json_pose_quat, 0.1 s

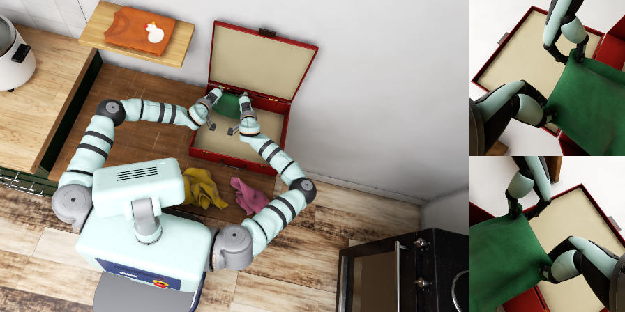R 684 -155 957, 64 0 -77, 71 37 59, 3, tips 12 36 102, 13 52 105, 3 51 105. L 683 -42 958, 64 0 -77, -71 37 -60, 4, tips 15 -34 103, 14 -51 105, 4 -49 105. Base. Camera -37 -147 2036, 40 -2 -92, 23 -97 12
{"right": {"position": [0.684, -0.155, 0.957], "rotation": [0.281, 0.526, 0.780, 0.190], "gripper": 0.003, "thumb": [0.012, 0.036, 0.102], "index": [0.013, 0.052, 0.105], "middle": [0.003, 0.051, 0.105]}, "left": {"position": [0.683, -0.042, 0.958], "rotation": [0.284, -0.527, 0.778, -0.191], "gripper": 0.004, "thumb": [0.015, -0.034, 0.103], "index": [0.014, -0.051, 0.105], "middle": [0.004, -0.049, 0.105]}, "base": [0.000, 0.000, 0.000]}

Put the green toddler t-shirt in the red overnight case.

{"right": {"position": [0.667, -0.156, 0.952], "rotation": [0.263, 0.530, 0.786, 0.178], "gripper": 0.000, "thumb": [0.016, 0.057, 0.091], "index": [0.017, 0.032, 0.097], "middle": [0.004, 0.042, 0.100]}, "left": {"position": [0.667, -0.042, 0.954], "rotation": [0.267, -0.531, 0.784, -0.179], "gripper": 0.000, "thumb": [0.016, -0.058, 0.090], "index": [0.017, -0.031, 0.096], "middle": [0.004, -0.040, 0.100]}}
